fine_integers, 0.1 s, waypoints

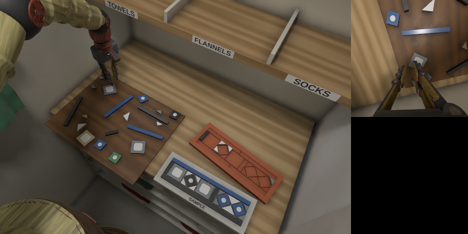R 686 301 63, -1 -1 -100, -97 24 1, 20. Base. Camera 193 -290 845, 49 27 -83, 52 -85 3
68608,30129,6319,19344,-24622,-14,2044,0,0,0

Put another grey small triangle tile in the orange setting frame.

68844,36992,5574,22754,-21566,-89,2043,11,-36,5
